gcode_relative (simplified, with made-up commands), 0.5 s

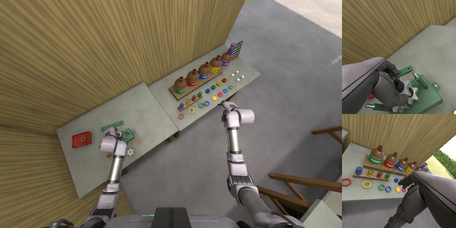R 514 -351 219, 0 0 -100, 100 0 0, 96, tips 15 -12 123, 26 105 124, 5 106 125, -16 106 122, -40 102 103. L 376 382 136, 0 0 -100, -82 -57 0, 39, tips 16 -20 124, 23 -74 125, 5 -74 125, -13 -68 122, -33 -69 110. Base. Camera 216 0 954, 36 0 -93, 0 -100 0

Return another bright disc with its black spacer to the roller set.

T2 G91 G1 X0.1 Y0.1 Z-19.8 A0.0 B0.0 C0.0 S24.8
T2 M100 (thumb) -1.8 -0.1 0.0
